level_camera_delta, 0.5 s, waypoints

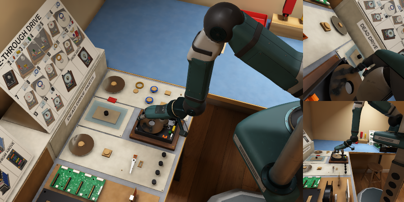R 2 1099 761, -13 96 24, -97 -18 19, 61, tips 16 -4 124, 15 100 125, 6 44 66. Base. Camera 1145, 0 79 62, 100 0 0

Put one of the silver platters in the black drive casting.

R500503500500500500499t500499500i500501500m500500500 B500500500
